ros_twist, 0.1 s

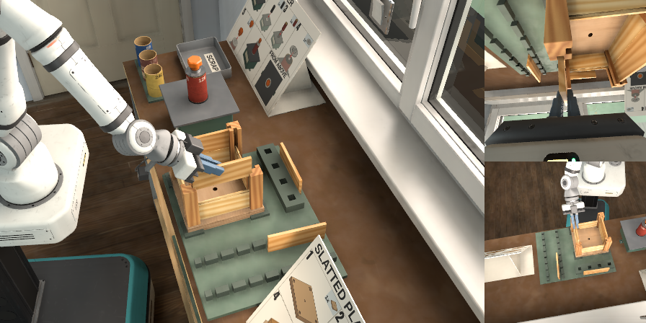R 532 -88 206, 71 19 -67, -25 97 0, 7. Camera 553 -933 1138, 3 68 -73, 100 -6 -2

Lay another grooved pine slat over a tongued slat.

twist: {linear: {x: 0.000, y: 0.000, z: -0.067}, angular: {x: 0.00, y: 0.00, z: 0.00}}
gripper: {position: 0.000}
